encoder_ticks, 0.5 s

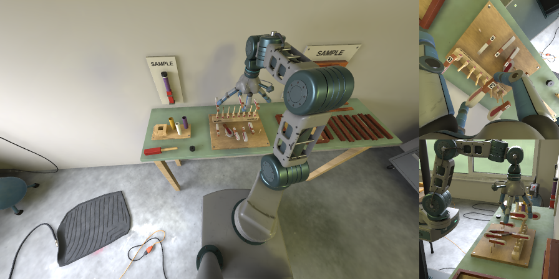R joints 33 -45 9 93 -1 78 -81, 557 -11 165, 0 0 -100, -7 100 0, 160, tips 0 -126 136, 26 0 160, 0 124 138, -83 0 159. Torso joints 519. Base. Camera 12 163 646, 57 0 -82, -1 -100 0
2418,1540,2152,3103,2039,2936,1126,160,0,-126,136,26,0,160,0,124,138,-83,0,159,519,0,0,2048

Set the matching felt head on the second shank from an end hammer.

2363,1533,2265,3014,2036,2908,1189,160,0,-126,136,16,0,157,0,126,136,-71,0,162,519,0,0,2048
